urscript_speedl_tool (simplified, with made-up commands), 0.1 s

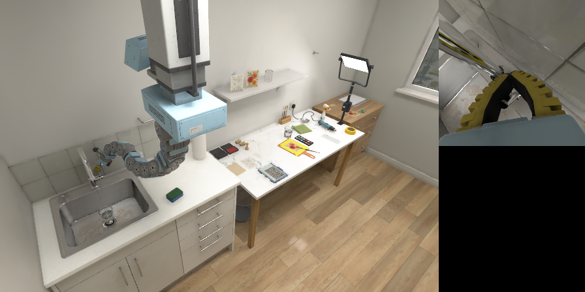R -823 1084 1258, -67 74 -2, 0 2 100, 0. Base. Camera 1361, 0 58 82, 100 0 0

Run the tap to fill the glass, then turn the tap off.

speedl(in_tool([-0.004, -0.013, 0.007, 0.01, -0.02, 0.01]), a=5)
rq_move(255)
set_base([0.000, 0.000, 0.00])
